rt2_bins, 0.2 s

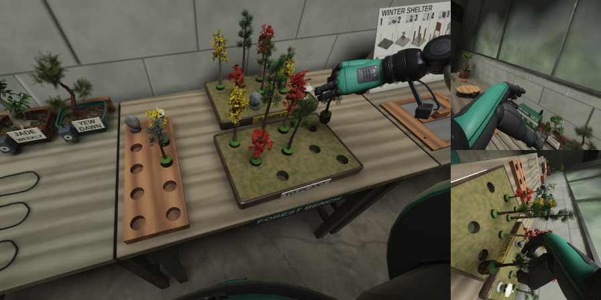R 475 -450 1027, 64 -8 -77, 13 99 0, 35, tips 14 22 124, 24 71 125, 7 71 125, -10 43 56, -22 42 51. L 286 496 1259, 86 -29 -43, -46 -79 -40, 96, tips 15 12 123, 21 -106 124, 4 -106 125, -13 -107 122, -28 -104 102. Base. Head -17 48. Camera 94 -24 1383, 60 -20 -78, -30 -95 1

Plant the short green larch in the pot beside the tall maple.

0 128 128 128 130 128 128 202 128 128 128 128 128 128 128 128 128 128 128 128 128 128 128 128 128 128 128 128 128 0 128 128 128 128 128 128 128 128 128 128 128 128 128 128 128 128 128 128 128 128
